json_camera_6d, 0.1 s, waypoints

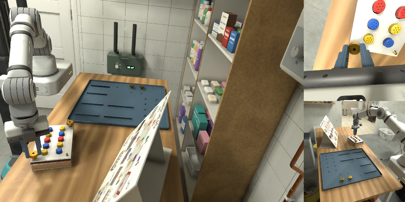R -382 165 714, -10 86 50, 86 -18 48, 23. Base. Camera 614, 10 -86 -50
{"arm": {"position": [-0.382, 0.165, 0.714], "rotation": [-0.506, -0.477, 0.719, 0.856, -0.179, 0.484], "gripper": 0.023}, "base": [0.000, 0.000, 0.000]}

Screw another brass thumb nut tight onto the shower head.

{"arm": {"position": [-0.382, 0.163, 0.713], "rotation": [-0.490, -0.482, 0.726, 0.865, -0.169, 0.472], "gripper": 0.018}, "base": [0.000, 0.000, -0.001]}
